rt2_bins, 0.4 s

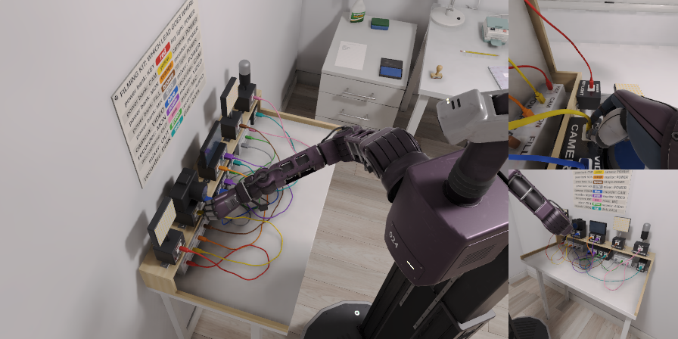R 432 -424 940, 66 -47 -59, 71 64 29, 0, tips 7 30 104, 14 48 105, 5 38 53, -8 35 48, -18 34 43. Base. Camera 556 296 2048, -22 -58 -78, -93 36 0

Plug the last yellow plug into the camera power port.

0 131 127 127 125 130 129 255 128 127 129 128 128 128 128 128 128 127 129 127 128 129 127 128 128 128
